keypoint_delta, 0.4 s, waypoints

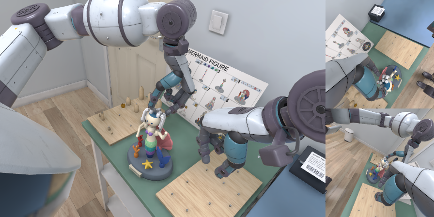R 134 337 268, 1 100 -2, -52 2 86, 8, tips 21 38 153, 23 78 155, 9 54 92. L 25 366 493, -53 83 -17, -79 -56 -26, 27, tips 21 -25 153, 22 -91 155, 9 -54 93. Camera 609, 5 60 80, 100 -8 0

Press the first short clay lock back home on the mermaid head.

R500500500502501496497501504t500500500i500500500m500500500 L499504499496498499503503501t500500500i500501500m500500500
